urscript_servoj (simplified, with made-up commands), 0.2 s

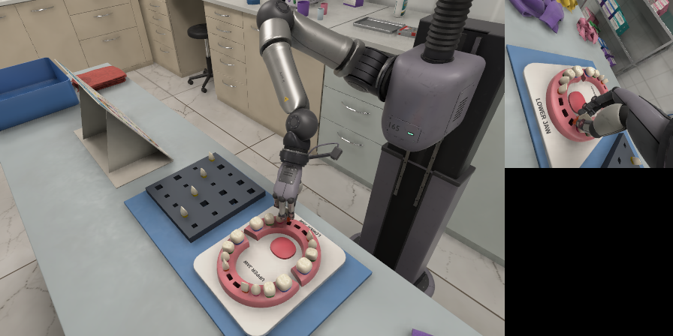R joints 133 40 40 126 -116 -36 72, 461 -56 81, 1 0 -100, 91 42 0, 6, tips 12 29 104, 20 46 106, 6 48 105, -9 36 47. Torso joints 757. Base. Camera 837 300 645, -47 -61 -64, -76 64 -5
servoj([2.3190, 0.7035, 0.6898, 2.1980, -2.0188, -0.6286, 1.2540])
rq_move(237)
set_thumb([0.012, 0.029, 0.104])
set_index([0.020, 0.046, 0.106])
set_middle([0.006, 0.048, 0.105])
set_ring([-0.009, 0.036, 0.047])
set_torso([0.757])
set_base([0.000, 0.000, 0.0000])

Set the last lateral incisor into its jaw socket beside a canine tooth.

servoj([2.3059, 0.7012, 0.6906, 2.1949, -2.0367, -0.6283, 1.2659])
rq_move(255)
set_thumb([0.014, 0.040, 0.101])
set_index([0.019, 0.040, 0.104])
set_middle([0.005, 0.043, 0.102])
